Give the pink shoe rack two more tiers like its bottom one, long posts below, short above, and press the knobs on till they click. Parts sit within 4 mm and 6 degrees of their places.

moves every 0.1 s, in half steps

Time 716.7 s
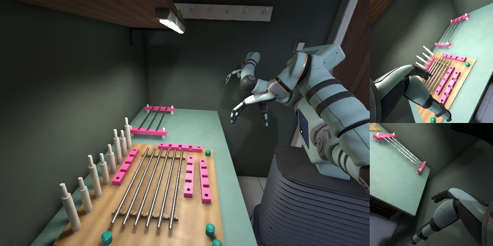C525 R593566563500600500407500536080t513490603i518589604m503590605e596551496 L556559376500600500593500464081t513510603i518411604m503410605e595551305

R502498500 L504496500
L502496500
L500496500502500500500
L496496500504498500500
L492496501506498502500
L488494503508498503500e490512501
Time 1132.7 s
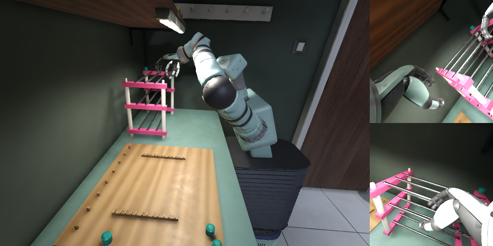C525 R484548510491584446401498513038t512513605i517565606m503565606e553546583 L479535446465592517588539472040t513489605i517436605m504435606e527532366

R540532399500480502500 L481494402493486510500
R535536400500480502500 L482494414496488506500
R533536400498480502500 L485490433496492504500
R535536402498480502500 L492486451496494504500
R535538404498480502500 L498490476
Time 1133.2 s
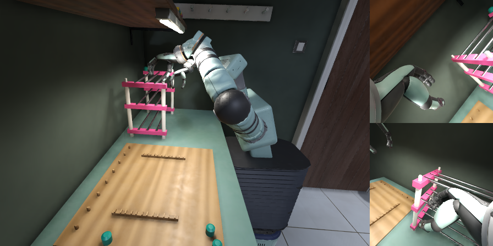C525 R493557485498584446400495497038t512513605i517565606m503565606e544542577 L475533427459591511588542478040t513489605i517436605m504435606e534538354

R533540404498480502500 L502494494
R529540404498482502500
R527542404500482504500
R525544404500482504500e441496433 L502498500
R523548403498482502500e441502429
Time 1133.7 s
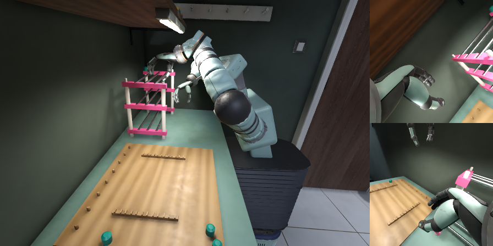C525 R501570458505584446402493479038t512513605i517565606m503565606e529540561 L474533426459591510588542478040t513489605i517436605m504435606e534538354

R519550405498484502500
R515554409498486502500
R506558412498486502500
R496564415500486504500
R482572424500488504500
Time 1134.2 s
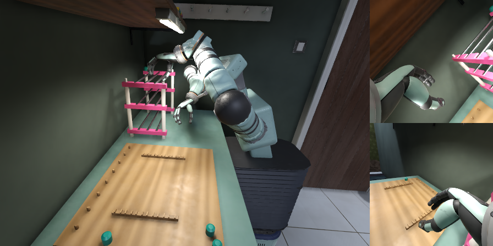C525 R504588431512584447407491464038t512513605i517565606m503565606e514545538 L474533426459591510588542478040t513489605i517436605m504435606e534538354

R473574432498488502500
R474568438498490502500
R482558443498492502500
R494542451498494502500
R503526460
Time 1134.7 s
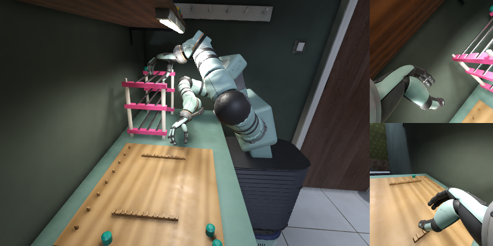C525 R499604414516584448410490457038t512513605i517565606m503565606e506561522 L474533426459591510588542478040t513489605i517436605m504435606e534538354

R506512478
R502502494500500502500
hold
hold
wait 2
R502496504
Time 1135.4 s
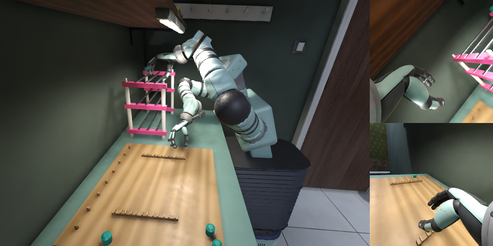C525 R500605412515584448411489457038t512513605i517565606m503565606e505563519 L474533426459591510588542478040t513489605i517436605m504435606e534538354

R502496506 L504496506
hold
hold
R502496502
hold
B500502501
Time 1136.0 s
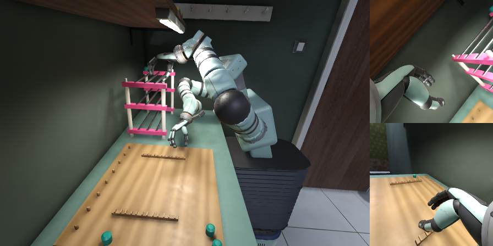C525 R499605413515584448411489457038t512513605i517565606m503565606e505562520 L474533426459591510588542478040t513489605i517436605m504435606e534538354

B499509505
R502498500 B498521511
B496533517
B495543523
B494551528
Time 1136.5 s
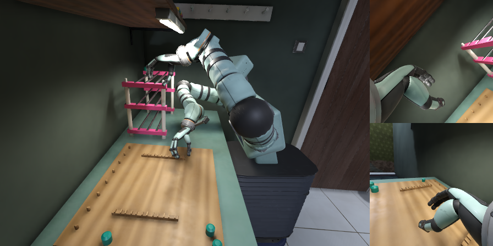C525 R503605394518584448413489452038t512513605i517565606m503565606e503562500 L477533406458591508589542483040t513489605i517436605m504435606e540538336

B493557531
B492561533
B492562533
B492561532
B493556531
